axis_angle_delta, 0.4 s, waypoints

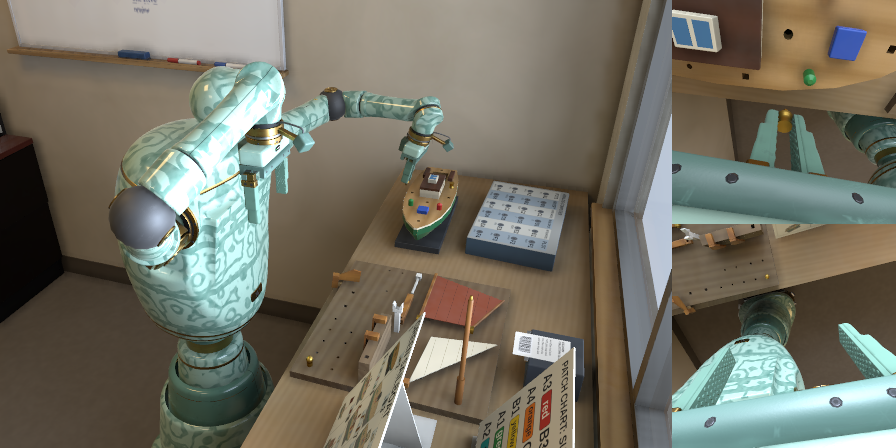R 303 -199 1278, 0 0 -100, 0 -100 0, 110. L 402 512 1016, -23 0 -97, -10 -100 2, 14. Base. Camera 745 -1089 1800, -29 82 -50, 94 33 -1

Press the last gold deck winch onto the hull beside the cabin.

right position: 0.0 0.0 0.0
left position: 0.8 8.5 -2.0; rotation: 0.11 0.04 0.99 4.2; gripper: 0.0
base: 0.0 0.0 0.0
